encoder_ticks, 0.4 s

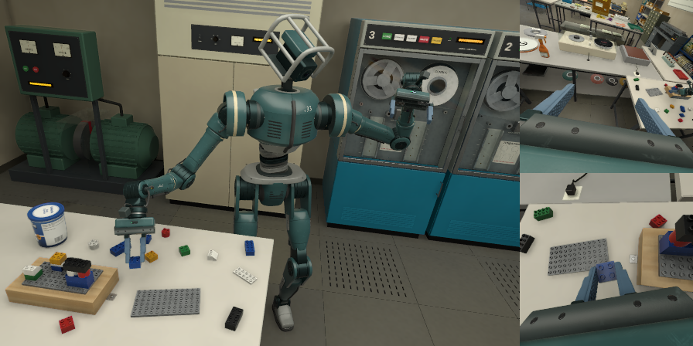R joints 7 35 29 88 -135 74 -26, 482 -552 107, 64 0 -77, 1 -100 1, 30. L joints 3 69 63 129 -74 90 10, 330 356 513, 80 -42 -43, -45 -89 3, 110. Torso joints 453. Base. Camera 1333 -388 818, -87 20 -44, 19 98 7
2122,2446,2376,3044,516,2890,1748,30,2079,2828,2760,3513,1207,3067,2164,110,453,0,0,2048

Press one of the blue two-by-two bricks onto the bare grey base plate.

2271,2375,2228,2941,371,2815,1847,0,2079,2827,2760,3513,1207,3067,2163,110,453,0,0,2048
